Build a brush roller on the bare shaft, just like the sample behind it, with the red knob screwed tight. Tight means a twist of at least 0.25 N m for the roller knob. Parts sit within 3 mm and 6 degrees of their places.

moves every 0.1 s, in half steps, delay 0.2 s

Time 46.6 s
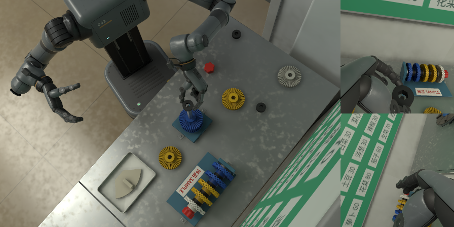C572 R383787351599495490492534406096t517487622i529606623m506607625r482607621e305850427 L481820358463574443411491546023t519481624i526429625m506455564r486457556e515825467

L500512500
L500512500
L500510500
L500510500
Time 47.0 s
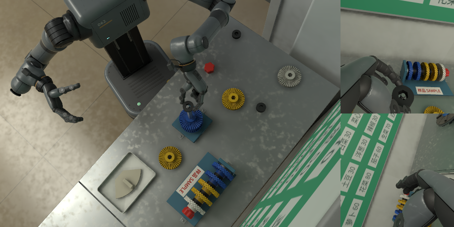C572 R383787351599495490492534406096t517487622i529606623m506607625r482607621e305850427 L481823358463574443412491546023t519481624i526429625m506455564r486457556e515826468

L499512502
L500512503
L502510501
L500508500
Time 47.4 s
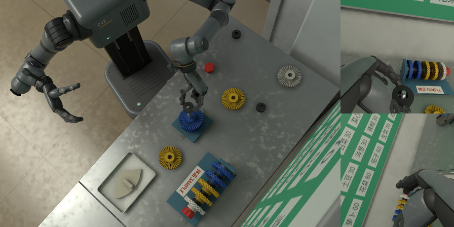C572 R383787351599495490492534406096t517487622i529606623m506607625r482607621e305850427 L481825358463574443411491546023t519481624i526428625m506455564r486457556e515827469

hold
hold
L499528502e493516508
L499560502e490530521
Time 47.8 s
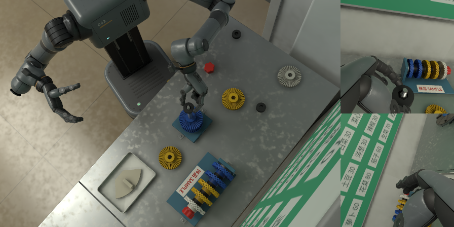C572 R383787351599495490492534406096t517487622i529606623m506607625r482607621e305850427 L481826358463574443411491546023t519481624i526428625m506455564r486457556e515827469

L500586500t500492499i499509498e488536529
L502598501t500491499i499511498e487536533
L500592503t500492499i499509498e486532531
L499578502t501491499i499510498
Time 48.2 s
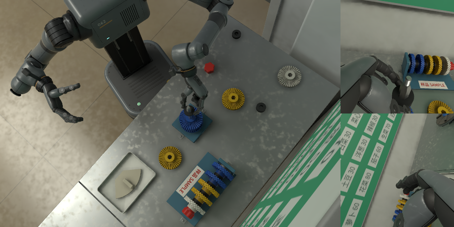C572 R383787351599495490492534406096t517487622i529606623m506607625r482607621e305850427 L481840358463574443411491546022t518481624i526428625m506455564r486457556e513834474

L499552502t501489498i499512497
L500528503t501487498i499514497
Lt501485497i499516496
Lt501484497i498517495
